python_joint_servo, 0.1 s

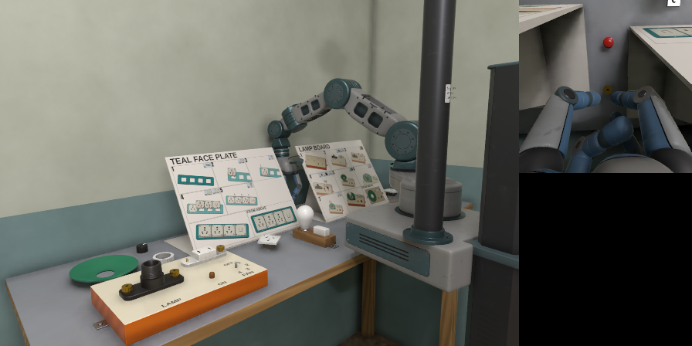R joints 34 -52 50 71 -6 66 -33, 625 66 67, -13 1 -99, 55 83 -7, 29, tips 0 -24 158, 24 0 158, 0 24 157, 23 0 99. Torso joints 589. Base. Camera -506 765 374, 88 -46 -15, -47 -88 -2
arm.servo_j([0.594, -0.905, 0.871, 1.239, -0.111, 1.153, -0.568])
arm.gripper.move(0.029)
arm.move_thumb(0.000, -0.024, 0.158)
arm.move_index(0.024, 0.000, 0.158)
arm.move_middle(0.000, 0.024, 0.157)
arm.move_ring(0.023, 0.000, 0.099)
torso.move(0.589)
base.move(0.000, 0.000, 0.000)

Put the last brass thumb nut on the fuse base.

arm.servo_j([0.594, -0.901, 0.877, 1.243, -0.125, 1.146, -0.560])
arm.gripper.move(0.030)
arm.move_index(0.024, 0.000, 0.157)
